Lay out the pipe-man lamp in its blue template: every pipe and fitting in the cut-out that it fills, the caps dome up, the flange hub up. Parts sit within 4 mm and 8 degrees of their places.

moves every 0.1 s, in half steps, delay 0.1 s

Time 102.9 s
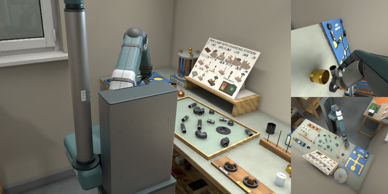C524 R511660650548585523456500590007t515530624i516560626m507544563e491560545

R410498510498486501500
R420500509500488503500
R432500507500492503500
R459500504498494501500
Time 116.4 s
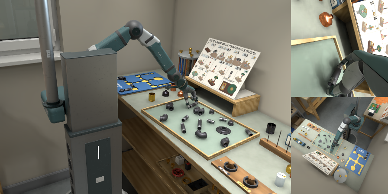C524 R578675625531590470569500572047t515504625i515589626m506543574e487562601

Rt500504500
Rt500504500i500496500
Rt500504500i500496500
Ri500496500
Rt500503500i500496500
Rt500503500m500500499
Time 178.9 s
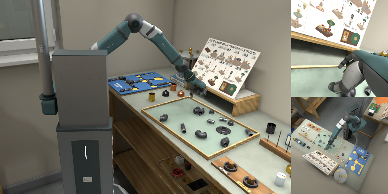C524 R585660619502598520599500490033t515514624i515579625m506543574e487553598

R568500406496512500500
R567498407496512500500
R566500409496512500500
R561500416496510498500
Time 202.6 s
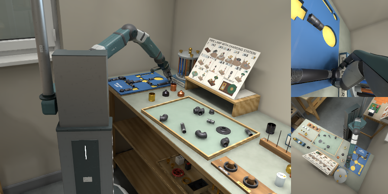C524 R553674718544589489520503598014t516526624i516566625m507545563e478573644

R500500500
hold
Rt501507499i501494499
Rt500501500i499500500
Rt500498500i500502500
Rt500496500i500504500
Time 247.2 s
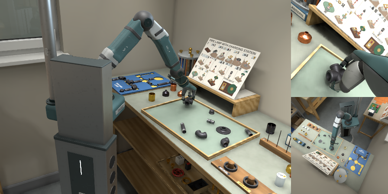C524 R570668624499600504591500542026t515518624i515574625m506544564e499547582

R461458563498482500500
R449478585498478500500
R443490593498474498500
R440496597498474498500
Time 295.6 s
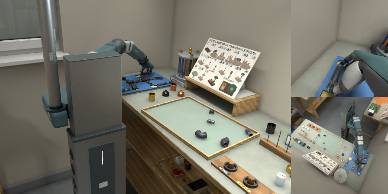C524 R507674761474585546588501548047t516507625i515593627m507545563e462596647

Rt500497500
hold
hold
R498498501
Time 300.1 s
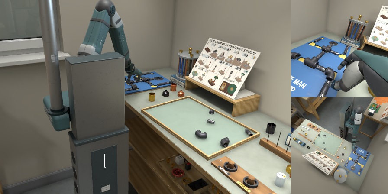C524 R485660675478589539587500549024t515520625i515574625m506543574e451538603

B456500499
B450500499
B445500498
B441500498
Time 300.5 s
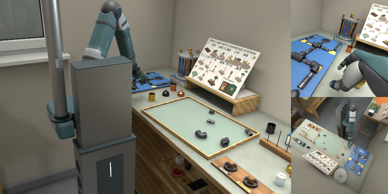C524 R495660658478589539587500548024t515520625i515574625m506543574e460538587

B437500498
B434500499
B431500499
B429500498
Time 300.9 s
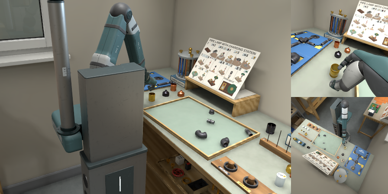C524 R509660635478589539588500548024t515520625i515574625m506543574e474538564

B427500498
B426500498
B425500499
B425500498
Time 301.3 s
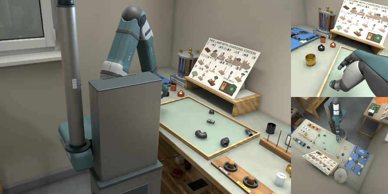C524 R525660607479589539588500548024t515520625i515574625m506543574e489538537

B426500498
B428500498
B430500499
B432500499
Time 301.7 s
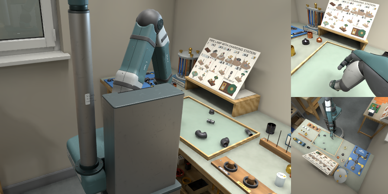C524 R541660580479589540588500547024t515520625i515574625m506543574e505538509

B435500498
B439500498
B444500499
B448500499
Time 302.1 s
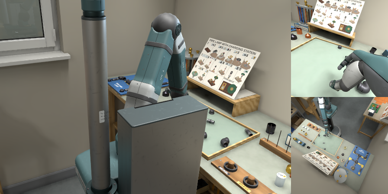C524 R554660556479589540588500547024t515520625i515574625m506543574e518538485

B453500499
B459500499
B465500499
B471500499
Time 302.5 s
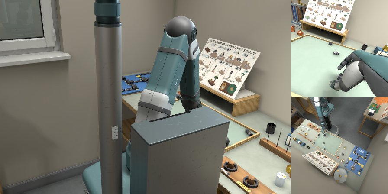C524 R564660539479589540588500547024t515520625i515574625m506543574e528538467

B478500500
B484500500
B491500500
hold
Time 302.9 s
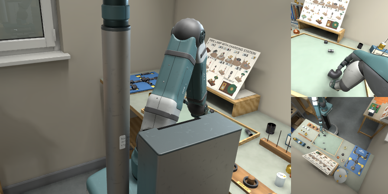C524 R568660531479589540589500547024t515520625i515574625m506543574e533538458

hold
hold
hold
hold
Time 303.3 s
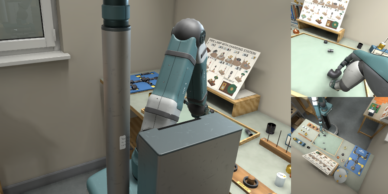C524 R568660531479589540589500547024t515520625i515574625m506543574e533538458

hold
R510504520499498499500
R521512538497496500500
R522530542497496500500
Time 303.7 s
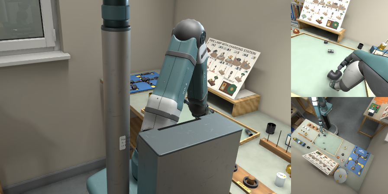C524 R570661533479590539588500547024t515519625i515574625m506543574e534538459

R517544531499498499500
R509548516
R504546504
R500538500500500500500
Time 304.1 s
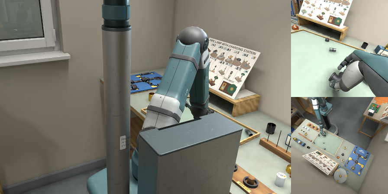C524 R573670539479590538587500549024t515520625i515574625m506543574e539545467

R500528500
R500516500
hold
hold
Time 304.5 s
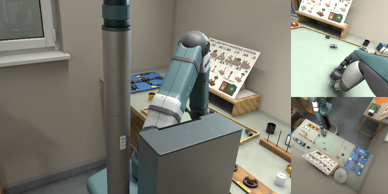C524 R573675539479590537587500549024t515520625i515574625m506543574e541549471

hold
hold
hold
R501500499
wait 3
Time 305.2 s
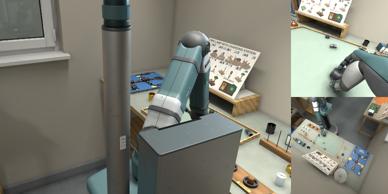C524 R573675539479590537587500549024t515520625i515574625m506543574e541549471

hold
hold
hold
hold
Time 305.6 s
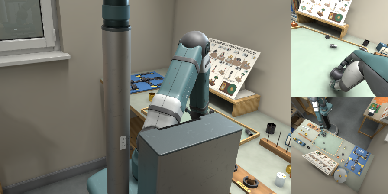C524 R573675539479590537587500549024t515520625i515574625m506543574e541549471

hold
Rt500502500i500499500
Rt500506500i500496500
hold
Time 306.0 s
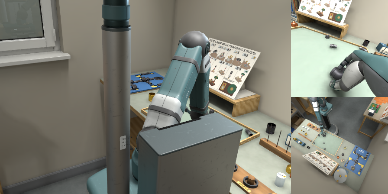C524 R573675539479590537587500549023t515520625i515574625m506543574e541549471

Rt500505500i500496500
Rt500505500i500496500
Rt500505500i500496500
Rt500505500i500495500
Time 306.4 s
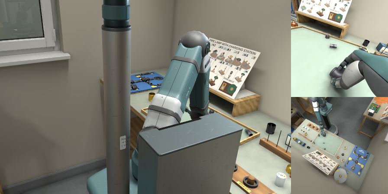C524 R573675539479590537587500549014t515527625i515570625m506543574e541549471

Rt500504499i501496499
Rt501510497i502489497m500500498
Rt501517494i502483495m500500497
Rt501518494i502483495m500500497
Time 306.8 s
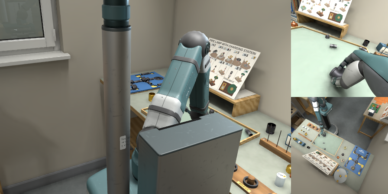C524 R573675539479590537587500549012t516528625i516568625m506543573e541549471

Rt501518494i502483495m500500497
Rm500500497
Rm500500497
R500500500m500500497
hold
R500488500m500500497
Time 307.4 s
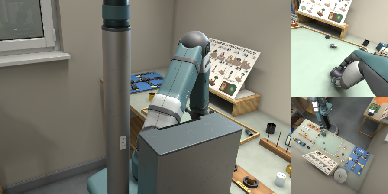C524 R573675539479590537587500549011t515529624i515568625m507543568e541549471

R500470500
R498448507500498500500
R498434518499496499500t501511497i502488497m500501498
R497440548499492499500t501513496i502486496
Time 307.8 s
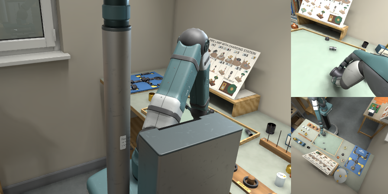C524 R573669539479590537587500549011t515530624i515568625m507543565e539545467

R495462582497488497500t501515496i502484496
R494482604497484497500t502517495i503482495m500501499
R492494614497484497500
R492498614497484497500t502518495
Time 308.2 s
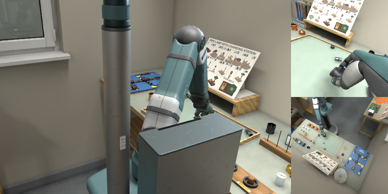C524 R572660554478591534583500556012t515529624i515567625m507544563e536545469

R492500614497486497500i502483495
R491500616499486496500
R494500616499486496500
R492498614499486496500
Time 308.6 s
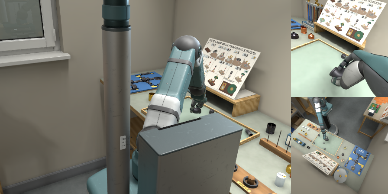C524 R570660579476593529576499565012t515529624i516567625m507545563e537556481

R492498614499488496500
R493500609499488496500
R494500602500490497500
R496500592500492497500
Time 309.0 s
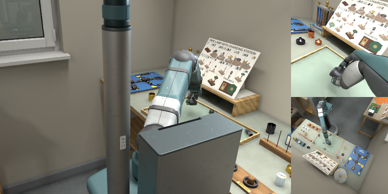C524 R569660602476594524569499572012t515529624i516567625m507545563e537573492

R497500581500492497500
R496500555
R497500524
hold
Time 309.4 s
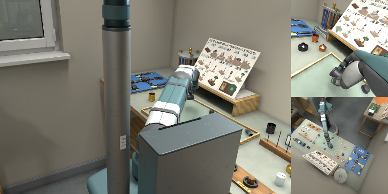C524 R567660619476595522565499576012t515529624i516567625m507545563e537595500

hold
R500500500501500499500
B503500500
R500498500 B510500500
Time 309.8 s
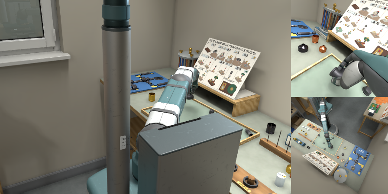C524 R567660619477595523565498576012t515529624i516567625m507545563e537596500

B521500500
B532500501
B542500501
B550500501
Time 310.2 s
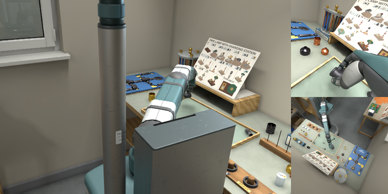C524 R564660626477594523565498576012t515529624i516567625m507545563e533596507

B557500502
B563500502
B567500502
B569500502
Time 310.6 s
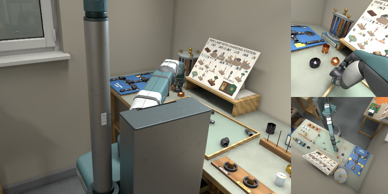C524 R552660647477594523565498576012t515529624i516567625m507545563e521596528

Rt503518495 B569500502
B568500502
B565500502
B561500502
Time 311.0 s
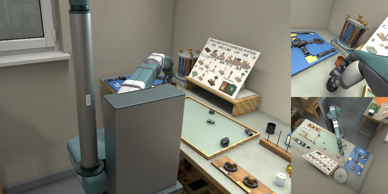C524 R536660673477595523565498576012t516529624i516567625m507545563e507596554

B554500501
B546500501
B537500501
B527500501
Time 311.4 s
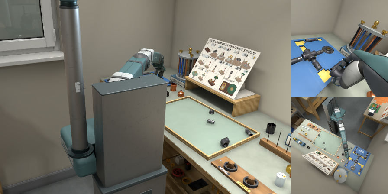C524 R524660694476595522564498577012t516529624i516567625m507545563e495596574

B517500500
hold
hold
hold
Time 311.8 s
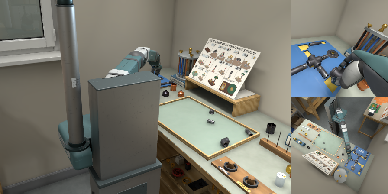C524 R520660701476595522564498577012t516529624i516567625m507545563e491596582

hold
hold
hold
hold
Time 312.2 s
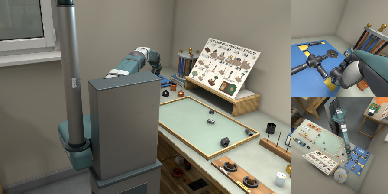C524 R520660701476595523564498577012t516529624i516567625m507545563e491596581

B503500500
B510500500
B515500500
B511500500
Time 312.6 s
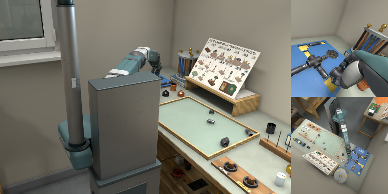C524 R519660702476594523564498577012t516529624i516567625m507545563e490596583

hold
hold
hold
hold
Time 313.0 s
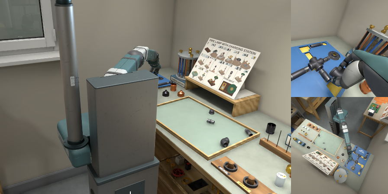C524 R518660704476594523564498577012t516529624i516567625m507545563e489596585

hold
hold
hold
hold
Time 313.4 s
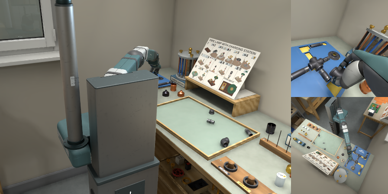C524 R518660704476595523564498577012t516529624i516567625m507545563e489596585

R505514490499498498500
R510528481497496497500
R508540485497498497500
R503544492
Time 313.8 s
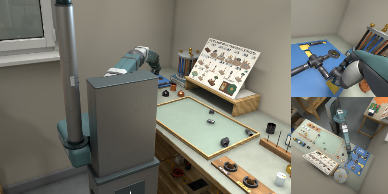C524 R519663703478595521563498577012t516529624i516567625m507545563e489595585

R500542497
R500532500
R500524500
R500518500
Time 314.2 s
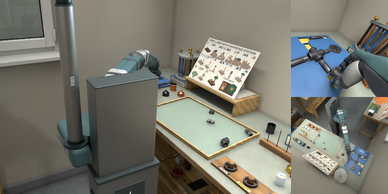C524 R519672702478595521563498578012t516529624i516567625m507545563e490599585

R500510500
hold
R501500504
R502500506
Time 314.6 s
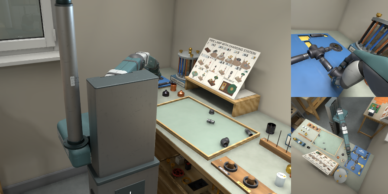C524 R519674702478595521563498578012t516529624i516567625m507545563e490601586

R501500504
hold
hold
hold
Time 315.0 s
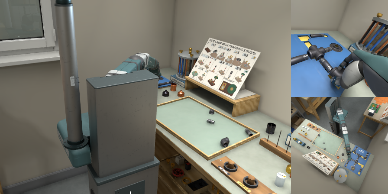C524 R519674703478595521563498578012t517529624i516567625m507545563e490603586

Rt501509498i501491498
Rt499500500i500499500
Rt500498500i500502500
Rt500496500i500504500
R500498500t500491500i500508500m500499503
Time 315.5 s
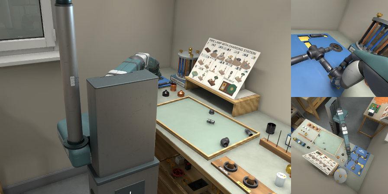C524 R520674703478595521563498578015t516527625i516569625m507545563e490603586

Rt499492500m500499507
Ri500503500m500498507
Rm500499507
Rt499500500m500500505
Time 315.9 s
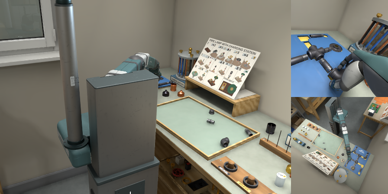C524 R520674703478595521563498578025t516519625i516576625m507544569e490603586

hold
R500486500i499499500
R500460500m500500501
R508440491499498498500
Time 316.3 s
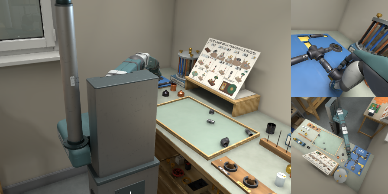C524 R520673703478595521563498578025t515519625i516575625m507544573e490602586

R522432473498498494500
R542446450496496490500
R559470428494496487500
R568492417493494485500
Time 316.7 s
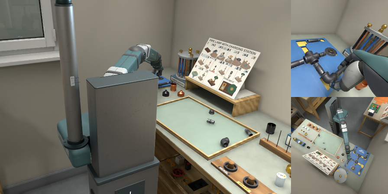C524 R524661697481596519562496579025t515519625i515575625m507543574e491587582

R571500414494494484500
R571500414493494485500
R571500411491496484500
R573500413490496485500
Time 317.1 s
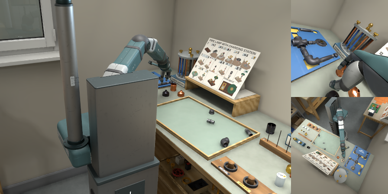C524 R539660679492599515558493581025t515519625i515574625m507543574e496573574

R573500413490496485500
R574498412490496485500
R574500412490496485500
R574500412490498485500
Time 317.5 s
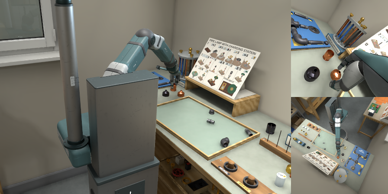C524 R555660661502600508554492583025t515519625i515574625m507543574e501565566

R573500413490498485500
R573500413488498486500
R573500413488498486500
R574500412488498486500
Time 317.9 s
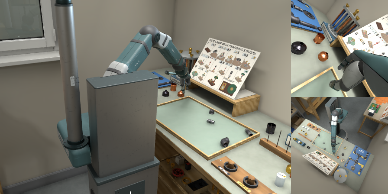C524 R570660642513599501552492585025t515519625i515574625m507543574e507560558

R574500412487498488500
R573500413487498488500
R571500417488498489500
R566500421488498489500
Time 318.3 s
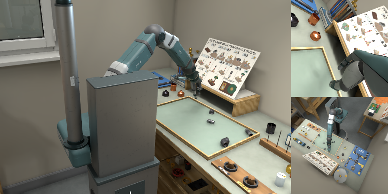C524 R586660624522597493550495587025t515519625i515574625m507543574e512558551

R560500429489500491500
R552500438491500492500
R545500445492498494500
R532500461493498495500
